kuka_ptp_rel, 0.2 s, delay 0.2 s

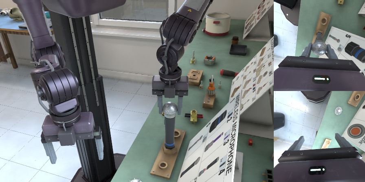R joints -5 -7 23 113 -16 -106 32, 392 -319 1010, 0 0 -100, 64 76 0, 110. L joints 69 18 -100 90 -73 -20 109, 403 28 973, 0 0 -100, 78 62 0, 51. Torso joints 945. Base. Camera 867 -514 1491, -64 56 -52, 68 73 -6

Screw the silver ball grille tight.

L: PTP_REL {A1 0.35, A2 -0.08, A3 -0.49, A4 0.11, A5 0.25, A6 0.31, A7 -2.98}
L: GRIP(38.7)
